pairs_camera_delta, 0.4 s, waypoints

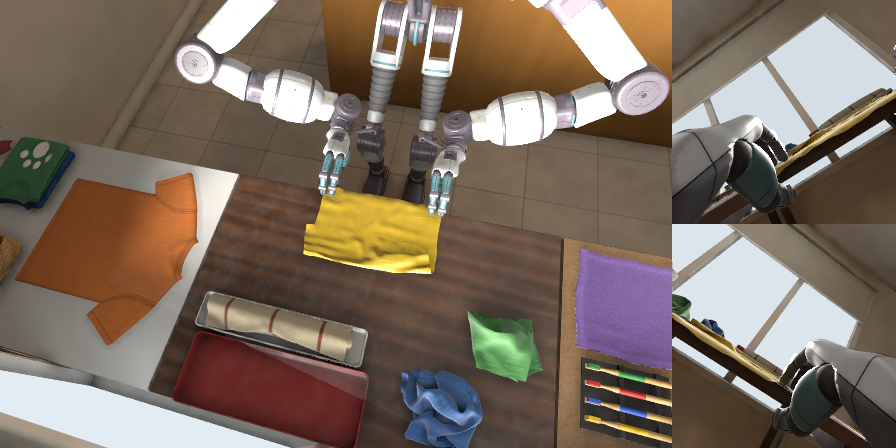R -11 -105 1223, -17 96 21, -20 18 -96, 43, tips 22 34 154, 30 96 155, 6 98 155. L 275 -47 1173, -16 96 21, 21 -17 96, 43, tips 21 -34 154, 30 -95 155, 5 -99 154. Base. Camera 1812, -7 -45 -89

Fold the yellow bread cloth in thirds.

R: position x=+0 y=+1 z=-4 rotation rx=-3.3 ry=-0.6 rz=+0.5 grip=-10 thumb thumb_x=+0 thumb_y=+3 thumb_z=+0 index index_x=+0 index_y=-10 index_z=+0 middle middle_x=+0 middle_y=-8 middle_z=-1 | L: position x=+0 y=+1 z=-3 rotation rx=-3.5 ry=-0.2 rz=+0.4 grip=-11 thumb thumb_x=+0 thumb_y=-3 thumb_z=+0 index index_x=+0 index_y=+11 index_z=+0 middle middle_x=+0 middle_y=+8 middle_z=+0 | base forward=+0 left=+0 turn_left=+0.0
